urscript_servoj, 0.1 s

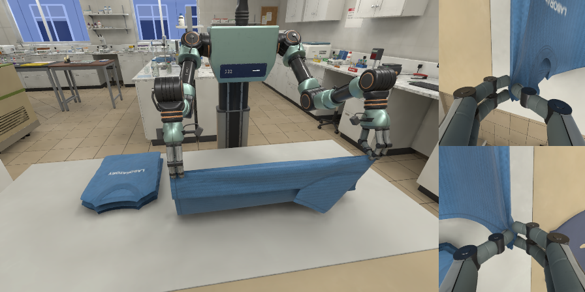R joints 42 12 79 11 -102 -2, 669 -320 1046, 33 0 -94, 94 0 33, 0, tips 0 -6 143, 12 8 145, -12 8 145. L joints 42 9 80 9 -103 -2, 670 301 1047, 33 0 -94, -94 0 -33, 0, tips 0 8 143, 12 -9 145, -12 -9 145. Torso joints 792. Base. Camera 1187 -268 1412, -87 12 -48, 14 99 -1
servoj([0.7366, 0.2057, 1.3829, 0.1983, -1.7798, -0.0372]) # right
rq_move(255) # right
set_thumb([0.000, -0.006, 0.143]) # right
set_index([0.012, 0.008, 0.145]) # right
set_middle([-0.012, 0.008, 0.145]) # right
servoj([0.7383, 0.1588, 1.3906, 0.1530, -1.7891, -0.0312]) # left
rq_move(255) # left
set_thumb([0.000, 0.008, 0.143]) # left
set_index([0.012, -0.009, 0.145]) # left
set_middle([-0.012, -0.009, 0.145]) # left
set_torso([0.792])
set_base([0.000, 0.000, 0.0000])

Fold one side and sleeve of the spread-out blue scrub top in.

servoj([0.7613, 0.2088, 1.4085, 0.2006, -1.7773, -0.0341]) # right
set_thumb([0.000, 0.010, 0.134]) # right
set_index([0.012, -0.005, 0.139]) # right
set_middle([-0.012, -0.005, 0.139]) # right
servoj([0.7655, 0.1590, 1.4127, 0.1508, -1.7865, -0.0301]) # left
set_thumb([0.000, -0.009, 0.134]) # left
set_index([0.012, 0.005, 0.139]) # left
set_middle([-0.012, 0.006, 0.139]) # left
set_base([0.000, 0.000, -0.0002])
